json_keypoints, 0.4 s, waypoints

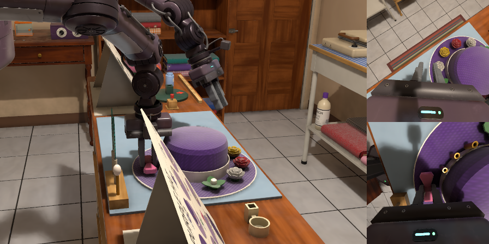R 422 110 40, -1 -1 -100, 97 24 -1, 19. L 611 294 133, 45 -22 -87, -45 -89 0, 24. Base. Camera 517 -929 546, -1 93 -36, 100 2 2
{"right": {"points": [422.4, 110.9, 159.5, 402.8, 105.6, 39.7, 440.5, 114.9, 39.4]}, "left": {"points": [558.0, 321.3, 237.0, 601.5, 274.8, 133.0, 621.4, 313.9, 133.1]}, "base": [0.0, 0.0, 0.000]}

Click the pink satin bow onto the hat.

{"right": {"points": [422.1, 110.2, 157.0, 396.0, 103.9, 37.0, 448.2, 116.9, 37.0]}, "left": {"points": [558.1, 321.3, 236.6, 601.6, 274.8, 132.6, 621.5, 314.0, 132.7]}, "base": [-0.1, 0.0, 0.000]}
